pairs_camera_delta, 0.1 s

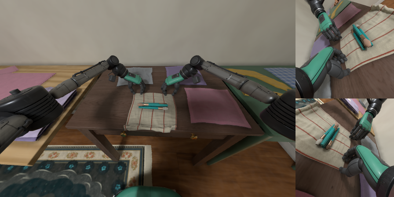R 132 -30 602, 1 69 72, -99 -10 10, 28, tips 15 25 125, 21 68 125, 4 69 125, -12 69 122, -27 72 109. L -63 -38 618, 7 70 71, -100 6 4, 29, tips 15 -25 124, 21 -69 126, 4 -69 126, -12 -69 122, -28 -71 109. Base. Head 3 32. Camera 1197, -3 -70 -71

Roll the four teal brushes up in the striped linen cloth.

R: position x=-2 y=+2 z=+3 rotation rx=-0.1 ry=-0.1 rz=+0.0 grip=-9 thumb thumb_x=+0 thumb_y=+6 thumb_z=+0 index index_x=+0 index_y=-5 index_z=+0 middle middle_x=+0 middle_y=-5 middle_z=+0 ring ring_x=+0 ring_y=-5 ring_z=+0 little little_x=+0 little_y=-5 little_z=+0 | L: position x=+1 y=+2 z=+1 rotation rx=-0.1 ry=+0.0 rz=+0.0 grip=-10 thumb thumb_x=+0 thumb_y=-5 thumb_z=+0 index index_x=+0 index_y=+6 index_z=+0 middle middle_x=+0 middle_y=+6 middle_z=+0 ring ring_x=+0 ring_y=+6 ring_z=+0 little little_x=+0 little_y=+5 little_z=+0 | base forward=+0 left=+0 turn_left=+0.0
